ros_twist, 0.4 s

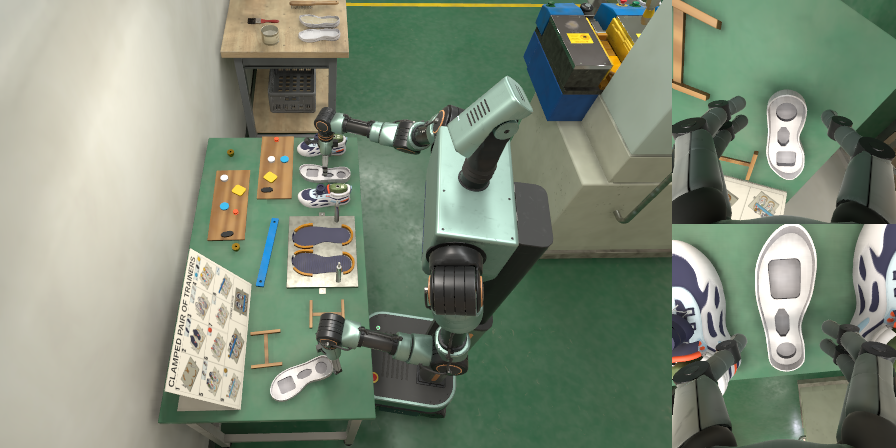R 466 -514 944, 0 0 -100, 10 -100 0, 83, tips 0 -51 145, 12 49 147, -12 49 147. L 329 253 945, 0 0 -100, -53 85 -1, 84, tips 0 51 145, 12 -49 147, -12 -49 147. Base. Camera 276 657 2323, 6 -54 -84, -99 -15 2

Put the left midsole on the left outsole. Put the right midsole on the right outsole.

right_twist: {linear: {x: 0.001, y: -0.003, z: -0.003}, angular: {x: 0.00, y: 0.00, z: 0.00}}
right_gripper: {position: 0.083}
right_thumb: {thumb_x: 0.000, thumb_y: 0.000, thumb_z: 0.000}
right_index: {index_x: 0.000, index_y: 0.000, index_z: 0.000}
right_middle: {middle_x: 0.000, middle_y: 0.000, middle_z: 0.000}
left_twist: {linear: {x: 0.103, y: 0.071, z: -0.002}, angular: {x: 0.00, y: 0.00, z: 0.04}}
left_gripper: {position: 0.084}
left_thumb: {thumb_x: 0.000, thumb_y: 0.000, thumb_z: 0.000}
left_index: {index_x: 0.000, index_y: 0.000, index_z: 0.000}
left_middle: {middle_x: 0.000, middle_y: 0.000, middle_z: 0.000}
cmd_vel: {linear: {x: 0.000, y: 0.000}, angular: {z: 0.000}}
